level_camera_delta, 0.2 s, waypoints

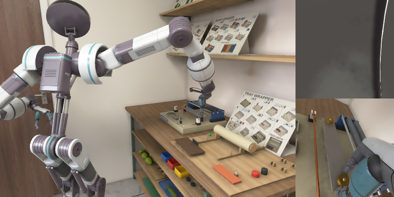R 376 463 1440, 0 100 0, 23 0 97, 22, tips 21 29 153, 22 88 155, 9 55 93. L -774 553 1471, 17 89 -43, -98 19 2, 93, tips 21 -1 153, 30 -115 154, 6 -115 154. Base. Camera 1397, -1 24 97, 100 2 0

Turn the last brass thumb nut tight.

R504500486500500500501t500500500i500500500m500499500 L500500500500500500499t500500500i500500500m500500500 B500500500
